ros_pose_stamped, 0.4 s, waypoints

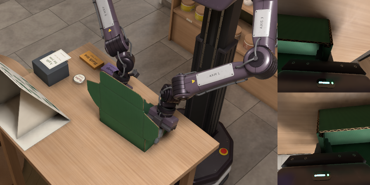R 474 -117 31, 42 0 -91, 0 100 0, 9. L 475 113 19, 38 0 -93, 0 100 0, 9. Base. Camera 1365 727 1385, -55 -43 -72, -64 76 3
right_pose: {position: {x: 0.4735, y: -0.1167, z: 0.0307}, orientation: {x: 0.002, y: 0.977, z: 0.002, w: 0.213}}
right_gripper: {position: 0.0094}
left_pose: {position: {x: 0.4746, y: 0.1133, z: 0.0190}, orientation: {x: 0.002, y: 0.981, z: -0.001, w: 0.193}}
left_gripper: {position: 0.0093}
base: {forward: 0.0000, left: 0.0000, turn_left: 0.000}

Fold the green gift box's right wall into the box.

right_pose: {position: {x: 0.4713, y: -0.1184, z: 0.0078}, orientation: {x: -0.002, y: 0.979, z: 0.004, w: 0.206}}
right_gripper: {position: 0.0080}
left_pose: {position: {x: 0.4716, y: 0.1139, z: 0.0023}, orientation: {x: 0.004, y: 0.978, z: -0.002, w: 0.208}}
left_gripper: {position: 0.0081}
base: {forward: -0.0001, left: -0.0001, turn_left: 0.000}
